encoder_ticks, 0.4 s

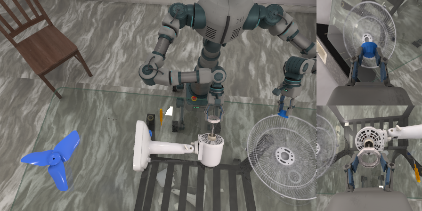R joints 79 27 -79 119 -140 96 -92, 520 -47 221, 66 2 -75, -5 -100 -6, 58. L joints 60 54 -40 128 -126 103 -9, 497 271 279, 57 6 -82, -71 -46 -53, 33. Torso joints 342. Base. Camera 938 -279 1204, -44 -4 -90, -4 100 -2
2943,2360,1153,3403,451,3145,997,58,2732,2663,1587,3508,616,3221,1951,33,342,0,0,2048

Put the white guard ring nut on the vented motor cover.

2921,2351,1127,3324,412,3073,971,49,2732,2663,1588,3508,617,3221,1951,23,342,0,0,2048
